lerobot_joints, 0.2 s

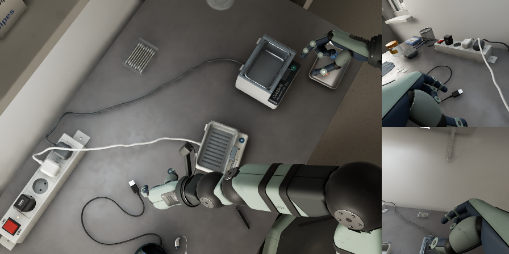R joints 116 15 72 89 15 -1 -14, 535 165 236, -13 73 -67, 89 39 25, 19, tips 12 17 105, 13 62 106, 5 37 63, -8 34 56. L joints 147 6 -44 124 6 6 85, 380 543 100, 49 7 -87, 34 -93 11, 37, tips 12 -5 104, 13 -73 105, 5 -36 62, -8 -34 55. Torso joints 565. Camera 258 506 1037, 24 -7 -97, -23 -97 1
{"right_j1.pos": 115.5, "right_j2.pos": 14.9, "right_j3.pos": 72.4, "right_j4.pos": 89.2, "right_j5.pos": 14.8, "right_j6.pos": -0.8, "right_j7.pos": -14.3, "right_grip.pos": 24, "right_thumb_x.pos": 12.3, "right_thumb_y.pos": 17.5, "right_thumb_z.pos": 104.9, "right_index_x.pos": 12.6, "right_index_y.pos": 61.8, "right_index_z.pos": 105.5, "right_middle_x.pos": 5.3, "right_middle_y.pos": 36.5, "right_middle_z.pos": 62.8, "right_ring_x.pos": -8.4, "right_ring_y.pos": 33.8, "right_ring_z.pos": 55.9, "left_j1.pos": 147.4, "left_j2.pos": 6.3, "left_j3.pos": -43.6, "left_j4.pos": 123.6, "left_j5.pos": 5.7, "left_j6.pos": 5.6, "left_j7.pos": 85.0, "left_grip.pos": 46, "left_thumb_x.pos": 12.2, "left_thumb_y.pos": -5.4, "left_thumb_z.pos": 104.4, "left_index_x.pos": 12.8, "left_index_y.pos": -73.3, "left_index_z.pos": 105.2, "left_middle_x.pos": 5.2, "left_middle_y.pos": -36.4, "left_middle_z.pos": 62.1, "left_ring_x.pos": -8.3, "left_ring_y.pos": -33.8, "left_ring_z.pos": 55.1, "t1.pos": 565.3}

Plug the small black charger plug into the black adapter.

{"right_j1.pos": 115.5, "right_j2.pos": 14.9, "right_j3.pos": 72.4, "right_j4.pos": 89.1, "right_j5.pos": 14.8, "right_j6.pos": -0.8, "right_j7.pos": -14.3, "right_grip.pos": 24, "right_thumb_x.pos": 12.2, "right_thumb_y.pos": 17.2, "right_thumb_z.pos": 104.9, "right_index_x.pos": 12.5, "right_index_y.pos": 62.0, "right_index_z.pos": 105.5, "right_middle_x.pos": 5.3, "right_middle_y.pos": 36.4, "right_middle_z.pos": 62.4, "right_ring_x.pos": -8.4, "right_ring_y.pos": 33.2, "right_ring_z.pos": 55.4, "left_j1.pos": 143.6, "left_j2.pos": 11.9, "left_j3.pos": -45.7, "left_j4.pos": 125.6, "left_j5.pos": 5.7, "left_j6.pos": 20.5, "left_j7.pos": 84.9, "left_grip.pos": 46, "left_thumb_x.pos": 12.3, "left_thumb_y.pos": -5.2, "left_thumb_z.pos": 104.5, "left_index_x.pos": 12.8, "left_index_y.pos": -73.4, "left_index_z.pos": 105.2, "left_middle_x.pos": 5.2, "left_middle_y.pos": -36.5, "left_middle_z.pos": 62.1, "left_ring_x.pos": -8.3, "left_ring_y.pos": -33.8, "left_ring_z.pos": 55.2, "t1.pos": 565.3}
